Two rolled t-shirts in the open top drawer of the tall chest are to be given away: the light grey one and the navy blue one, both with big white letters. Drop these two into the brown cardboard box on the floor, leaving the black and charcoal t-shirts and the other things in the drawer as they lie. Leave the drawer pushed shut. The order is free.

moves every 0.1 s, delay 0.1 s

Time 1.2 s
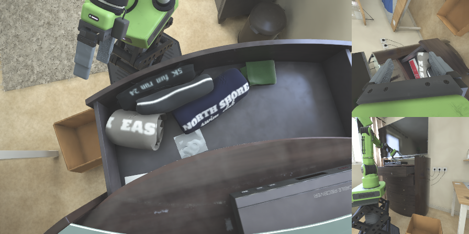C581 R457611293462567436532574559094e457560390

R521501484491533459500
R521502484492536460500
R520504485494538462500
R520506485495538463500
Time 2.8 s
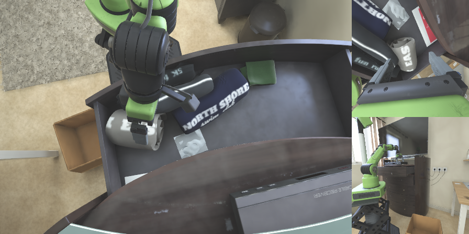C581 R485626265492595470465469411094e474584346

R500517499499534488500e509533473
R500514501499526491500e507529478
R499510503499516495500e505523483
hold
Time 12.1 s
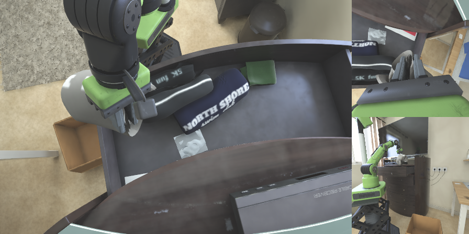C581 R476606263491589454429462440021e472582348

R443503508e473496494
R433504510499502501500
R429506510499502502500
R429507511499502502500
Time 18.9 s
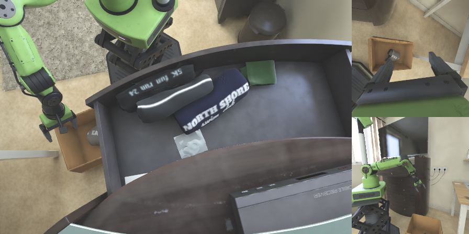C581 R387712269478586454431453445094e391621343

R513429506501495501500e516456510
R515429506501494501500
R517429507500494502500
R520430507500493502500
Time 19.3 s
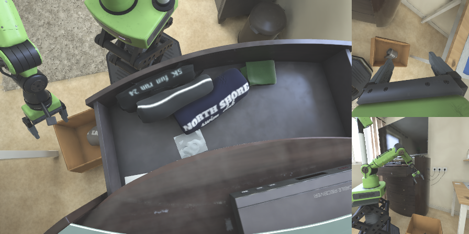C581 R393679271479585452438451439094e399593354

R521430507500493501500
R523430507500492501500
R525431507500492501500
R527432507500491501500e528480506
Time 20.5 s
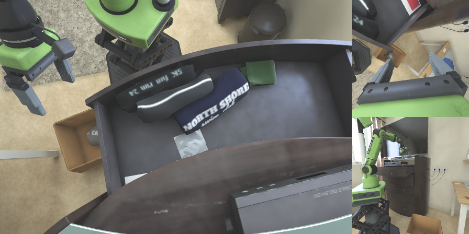C581 R443608280496586449479450416094e436564374

R570495518502483502500
R570501518502483501500
R570503517502483501500
R570504517502484502500
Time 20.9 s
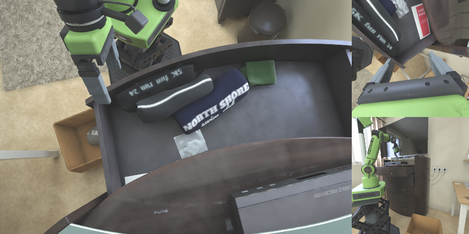C581 R474607286505588452501452412094e446564372

R572504518502484502500
R573505518502483502500
R571507518502483502500
R569511518503483503500
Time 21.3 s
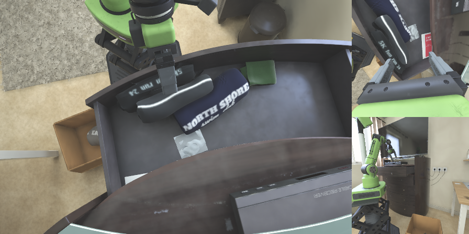C581 R500608290512589456520455413094e458566368

R565515517504485503500
R558522517505486505500
R550529517507488506500
R542534516508490507500
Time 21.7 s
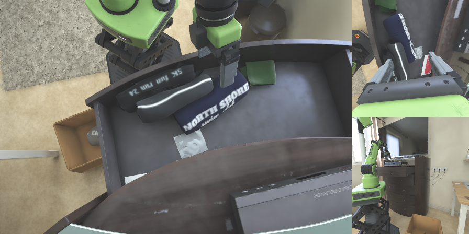C581 R529616296514594468543465417094e486577365

R535538515509491508500
R527536513508493507500
R520529511507495506500
R511519509505497503500
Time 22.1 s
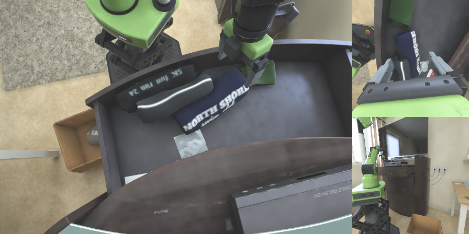C581 R541629300507598479554479419094e497587362

R502510506502498501500
hold
hold
R497503504
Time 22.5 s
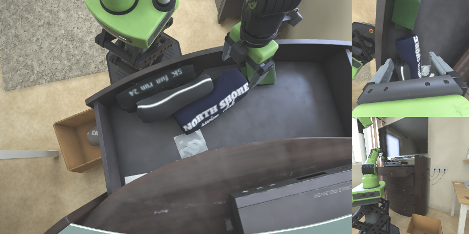C581 R544632301505598482557483419094e501592360

R498511503
R498521503
R499530501501500500500
R500535500
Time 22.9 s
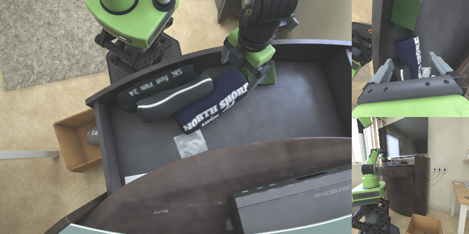C581 R544639300505598483557483419094e501592359

R500535500
R499532501
R498527501
R497525501
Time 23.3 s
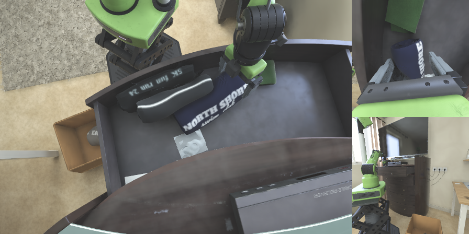C581 R545651299505598483557484419094e500594357

R497524502
R498523502
R498519502
R498515503501501500460
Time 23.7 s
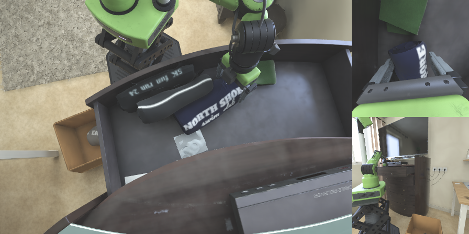C581 R545661298505598483557484419094e499596353

R497509503500501500460
R497504503500500500490
R497501504500500499490
R497502504500500499490
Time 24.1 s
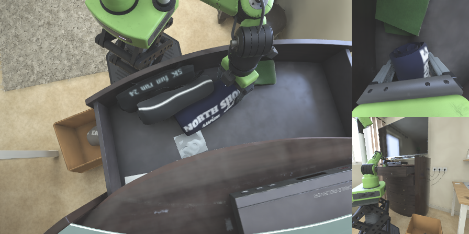C581 R545662298504599484556484419084e499597352

R497502504500500500490
R497502504500500500490
R497501504500500500490
R497501503500500499490
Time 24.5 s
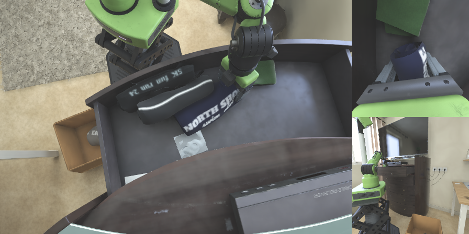C581 R545662298504599484557484419074e499597352

R497502504500500499490
R497503504500501500490
R497503504500501500490
R498504504500500500490
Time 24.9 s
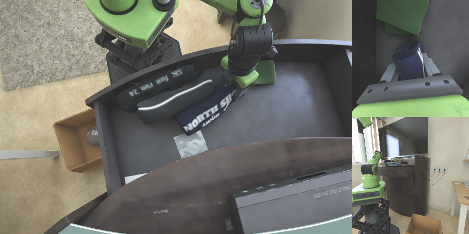C581 R545662298504599484556484419056e499597352

R497504503500500500490
R497504503500500500490
R497504504500500500490
R496505504501500500490
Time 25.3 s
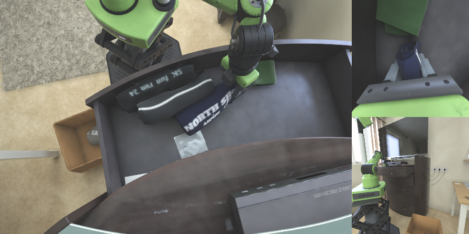C581 R545661297505598483557483419044e499597352

R496506504501500500490
R497506504501500500490
R497506505500501501490
R496506505501501501490
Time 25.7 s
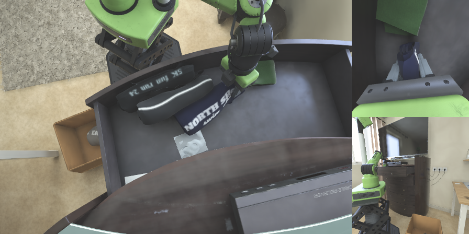C581 R545661297505598483557483419039e499597352

R496506505501500500490
R496506504501500500490
hold
R497507505
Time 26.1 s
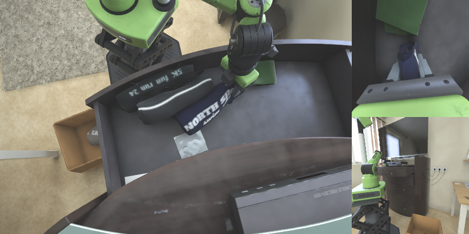C581 R545661297505598483556483419037e498597352

hold
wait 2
R497505505
R497499505
R497491504500500500500
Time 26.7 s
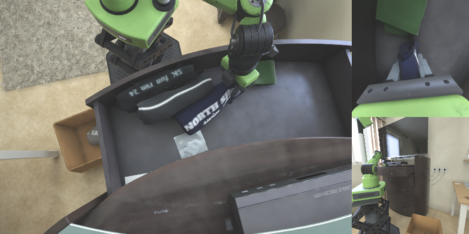C581 R545660297505598483556483419037e499597353

R498481503499500499500
R498474503
R499469503498500498500
R499468503
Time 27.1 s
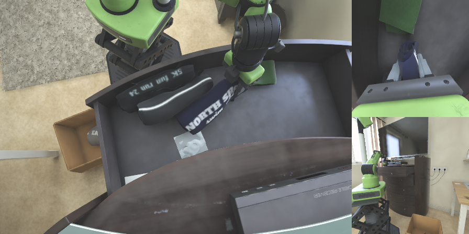C581 R546650297507598482556481420037e500595356

R498469502498500498500
R498469502497500498500
R496467502496501497500
R495463502495501495500
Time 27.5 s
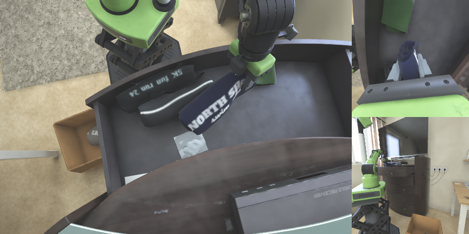C581 R547636296510597478555476420036e501594358

R493459501493502492500
R492455500491503490500e493495497
R491453499490503488500
R491454499489503488500
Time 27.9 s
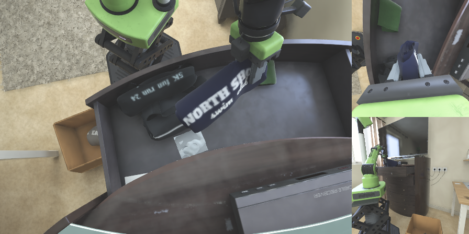C581 R545616294522591466548460422036e496587361

R491462500490503490500
R493471501493502492490
R495486502496501496500
R497497503
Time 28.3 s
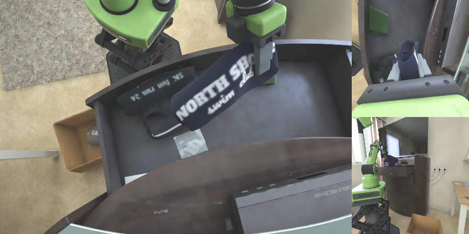C581 R543603293531584456540447426035e492582364

R498502504
hold
hold
hold
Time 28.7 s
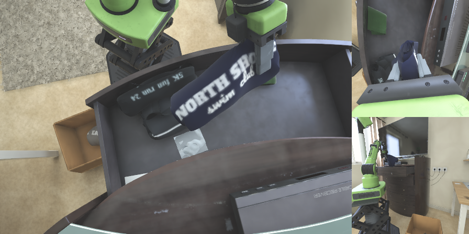C581 R543602292531584456540446426035e492582364

hold
hold
R497503506e506510490
hold
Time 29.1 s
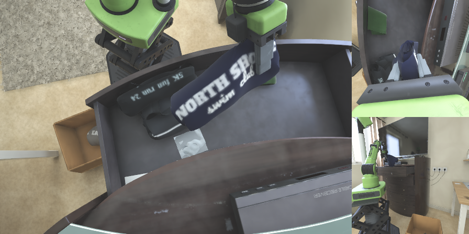C581 R543603293531584456540446426035e492582364

hold
R497503505
hold
hold
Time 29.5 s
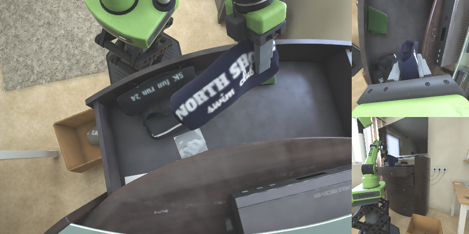C581 R543603293531584456540447426035e493582364

hold
hold
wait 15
R480502501499501501500
R461502498499502503500
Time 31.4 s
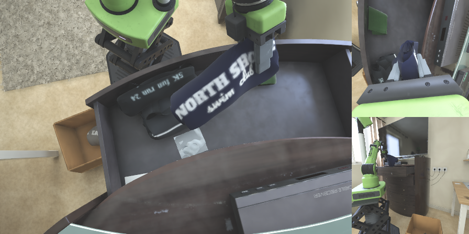C581 R542603293531584456541447426035e491581364

R441501496498502504500
R431503495498503506500e468490484
R428504495499504507500e457489484
R429505496499504507500e446487486
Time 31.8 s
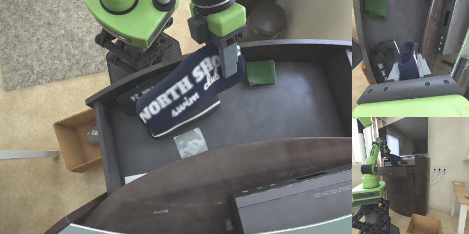C581 R518602289524585453541447426035e476574361

R429504497499503506500e440487492
R429502497498503505500e444489500
R427504497499503506500e452493507
R424506497499503506500e460496506
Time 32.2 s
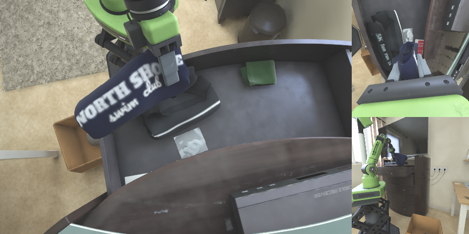C581 R494602286516585450542449425035e456568363

R422507497500504506500
R421509497500504506500
R421510498500504507500
R420511500500504508500
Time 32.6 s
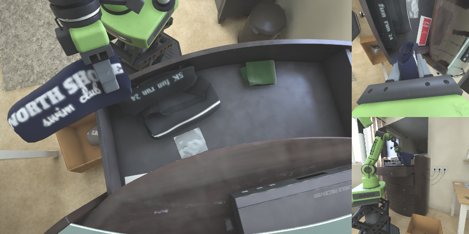C581 R463604283506586450544452424035e439565369

R421511501501504507500
R422513501502505507500
R424516501501504508500
R426521501501504508500
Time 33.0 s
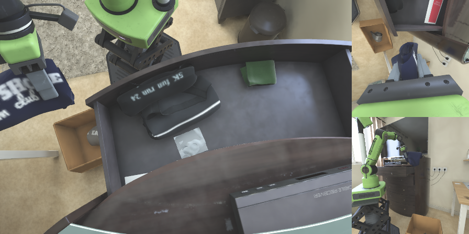C581 R427609281493587452544459420035e427567371

R429529501501504507500
R434538501501504507500
R444549500501503506500
R456559500500502505500
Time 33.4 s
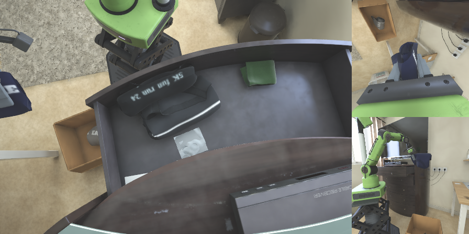C581 R401619280484587454544464417035e419570370

R469567500500502504500e466528480
R480571501
R489573501500501502500
R495575501
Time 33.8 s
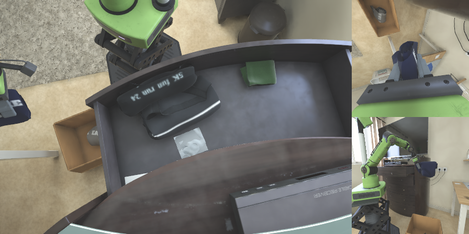C581 R386646278479587455543467416035e404579367

R499575500
R499574500e479548468
R499574501e481553467
R499575501500501501500e485556467
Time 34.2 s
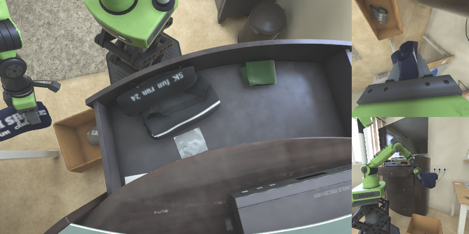C581 R384678278478587455543468416035e394594360

R501575500
R502575499
R502574499
R502574500
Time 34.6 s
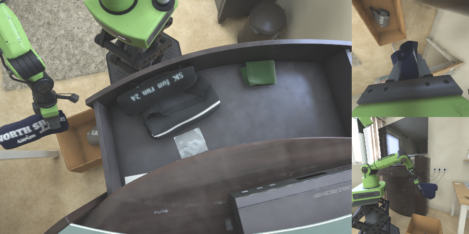C581 R384713277477587456543468415035e386621349

R503575500e506570479
R503575499
R503574500
R503572500
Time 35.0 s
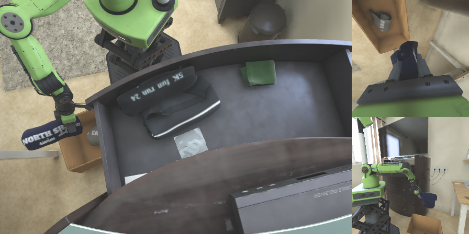C581 R384741276477587456542468415035e387642345

R502566501500500500500
R502558501502500499500
R502545502503500499500
R502534503
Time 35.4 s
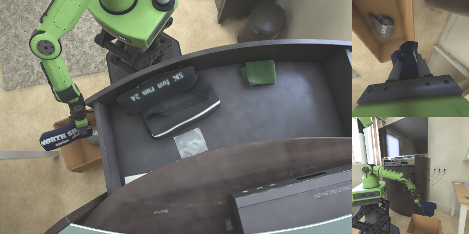C581 R385770276478588458542469415035e396666341

R502519503501500500500
hold
hold
hold
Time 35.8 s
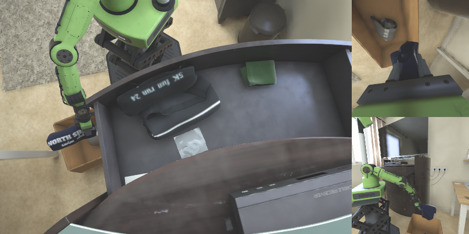C581 R385780276479589460542471414035e402675341

R501498503
hold
hold
hold
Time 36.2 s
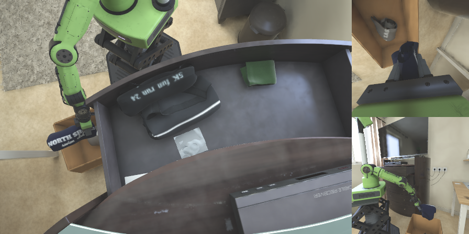C581 R385780276479589460542471414035e402675341

hold
hold
hold
hold
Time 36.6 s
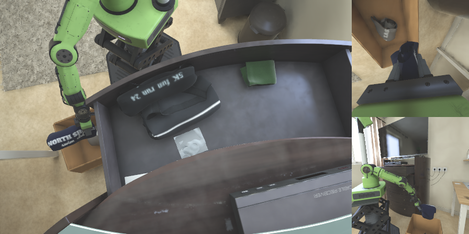C581 R385780276479589460542471414035e402675341

hold
hold
hold
hold
